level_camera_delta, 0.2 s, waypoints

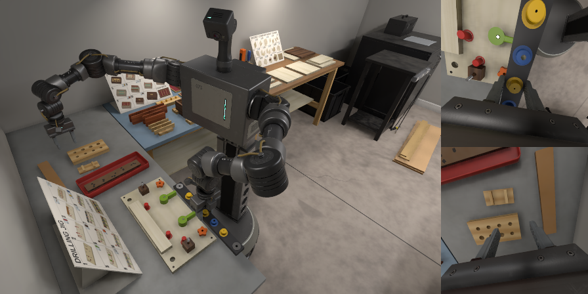R -722 799 966, 0 100 0, -72 0 -70, 62. L -25 836 602, 0 100 0, 76 0 65, 40. Base. Camera 948, 3 63 77, 100 -4 0

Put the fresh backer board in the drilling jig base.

R500500500500500500500 L499498500500500500490 B538500497
